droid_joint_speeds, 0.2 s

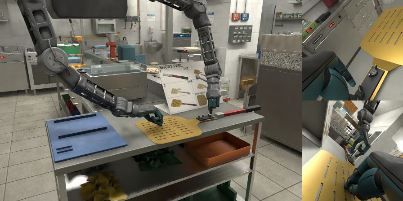R joints 13 -3 -97 51 61 21 -44, 184 248 12, 25 48 -84, 18 83 53, 0, tips 15 51 122, 25 53 126, 6 54 126, -10 41 62. L joints 21 78 -92 76 26 26 31, 263 530 56, 0 0 -100, -80 60 0, 9, tips 15 -30 124, 15 -64 125, 6 -44 75, -10 -40 66. Torso joints 668. Base. Camera 1094 -365 484, -81 51 -30, 53 85 -1

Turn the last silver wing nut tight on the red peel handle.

[0.00, 0.01, 0.00, 0.01, 0.00, 0.00, -0.01, 1.00, 0.000, 0.000, 0.000, 0.000, 0.000, 0.000, 0.000, 0.000, 0.000, 0.000, 0.000, 0.000, -0.14, -0.08, 0.10, -0.06, 0.30, -0.05, -0.16, 0.90, 0.000, 0.000, 0.000, 0.000, 0.000, 0.000, 0.000, 0.000, 0.000, 0.000, 0.000, 0.000, 0.000, 0.000, 0.000, 0.00]
